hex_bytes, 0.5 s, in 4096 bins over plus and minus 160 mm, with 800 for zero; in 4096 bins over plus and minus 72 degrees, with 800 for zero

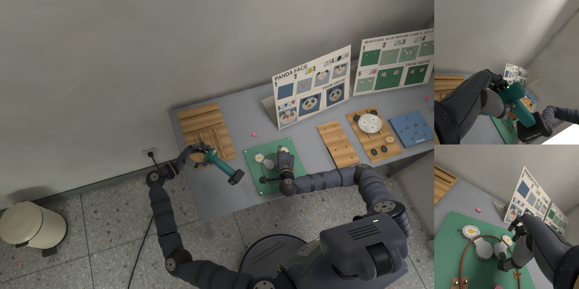R 267 1381 523, 0 91 41, 9 -41 91, 36, tips 15 11 113, 15 82 114, 6 43 74, -10 40 66, -21 39 60. L -45 1146 443, 98 18 -4, -7 15 -99, 35, tips 15 -25 124, 21 -75 126, 4 -75 125, -13 -76 121, -28 -71 109. Base. Camera 1440, -1 92 40, 100 1 0

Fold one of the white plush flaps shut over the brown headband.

8027D58407917DC7EA9E2800800800800800800800800800800800800800800800800800800800800800CA4800800800800800800800800800800800800800800800800800800
